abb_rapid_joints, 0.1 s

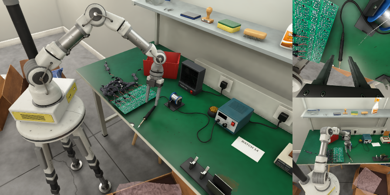R joints -39 52 -32 86 13 59 121, 521 108 78, -12 -28 -95, 92 -39 0, 46. Torso joints 237. Camera 583 -705 800, -8 76 -65, 99 11 -1
MoveAbsJ [-39.2,52.3,-32.1,86.0,12.8,58.9,120.5], vmax, fine, tool0;
g_MoveTo 45.6;
Set_torso [236.9];

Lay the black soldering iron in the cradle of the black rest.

MoveAbsJ [-39.2,52.4,-32.1,86.1,12.8,58.7,120.4], vmax, fine, tool0;
